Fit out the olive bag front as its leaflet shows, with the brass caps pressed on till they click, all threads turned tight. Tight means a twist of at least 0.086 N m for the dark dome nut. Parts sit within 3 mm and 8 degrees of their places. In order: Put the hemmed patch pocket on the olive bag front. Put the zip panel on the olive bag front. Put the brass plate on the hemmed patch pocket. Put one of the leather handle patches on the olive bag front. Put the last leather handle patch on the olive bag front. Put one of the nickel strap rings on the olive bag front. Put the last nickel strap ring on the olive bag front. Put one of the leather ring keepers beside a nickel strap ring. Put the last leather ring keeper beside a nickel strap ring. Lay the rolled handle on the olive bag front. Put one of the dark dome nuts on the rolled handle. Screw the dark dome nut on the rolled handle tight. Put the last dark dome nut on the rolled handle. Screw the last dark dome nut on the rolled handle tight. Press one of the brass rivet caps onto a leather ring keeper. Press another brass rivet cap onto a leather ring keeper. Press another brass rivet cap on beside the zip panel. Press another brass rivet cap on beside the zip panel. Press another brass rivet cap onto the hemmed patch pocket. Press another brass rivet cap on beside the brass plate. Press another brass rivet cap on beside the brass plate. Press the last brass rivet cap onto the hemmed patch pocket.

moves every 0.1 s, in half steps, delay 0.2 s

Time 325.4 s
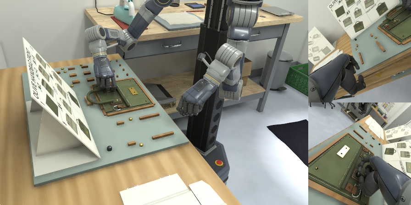C533 R458654507500600500541501409000t510538606i525560608m506545570r490541562l478541556e469632595 L538642447500600500587500549010t518471607i517435608m507457574r490460566l479461560e587646503

Rt509508495
hold
Rt505495500i499505501
Rt505494500i499508501
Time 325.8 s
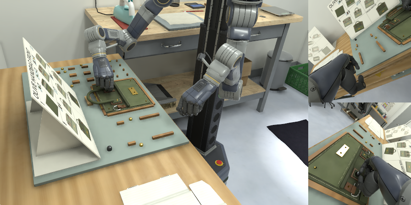C533 R457655507499600500540501409000t513538605i518560607m506545570r490541562l478541556e469632595 L537642447500600500587500549010t518471607i517435608m507457574r490460566l479461560e587646503

Rt504495500i500507500
Rt496498500i504504500
Rt490501500i509499500
Rt487503500i511496500
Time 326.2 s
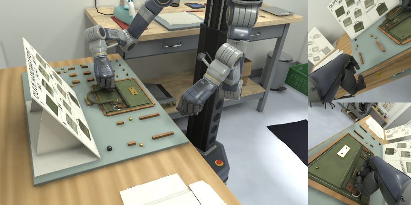C533 R458654507500600501541501409008t518533605i518566608m506545570r490541562l478541556e469633595 L538641447500600500587500549010t518471607i517435608m507457574r490460566l479461560e588646503

Rt491505500i508494500
Rt498507499i502493499
Rt505509498i497491497
Rt508511497i494490496
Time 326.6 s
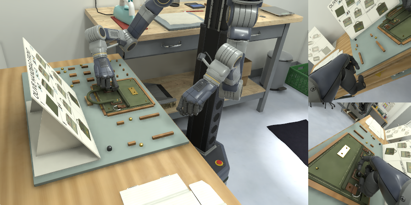C533 R458655507500600501541501409006t507534605i528564608m506545570r490541562l478541556e469633595 L538642447500600500587500549010t518471607i517435608m507457574r490460566l479461560e588646503

Rt508508498i495492497
Rt506507497i495493497
hold
Rt507506496
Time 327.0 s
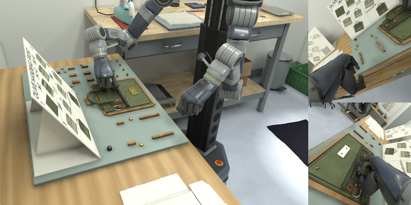C533 R458654507500600500541501409000t509539606i527559608m506545570r490541562l478541556e469633595 L538642447500600500587500549010t518471607i517435608m507457574r490460566l479461560e587646503

Ri497493496
Ri497493496
Rt507507496i496493496
hold
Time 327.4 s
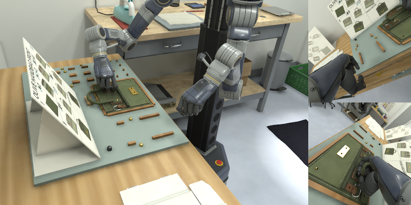C533 R458654507500600500541501409000t510539606i526560608m506545570r490541562l478541556e469632595 L538642447500600500587500549010t518471607i517435608m507457574r490460566l479461560e587646503

Ri497493496
Rt501498499i500502499
Rt500496499i502505499
Rt499495499i503505499
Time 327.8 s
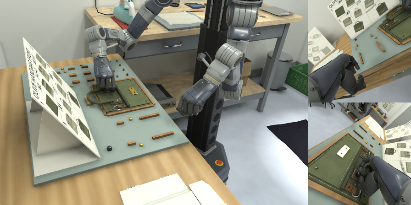C533 R457654507500600500541501409000t511538606i522560608m506545570r490541562l478541556e469632595 L538642447500600500587500549010t518471607i517435608m507457574r490460566l479461560e587646503

Rt498497500i504503500
Rt496499500i504500500
Rt495502500i505498500
Rt495503500i504497500
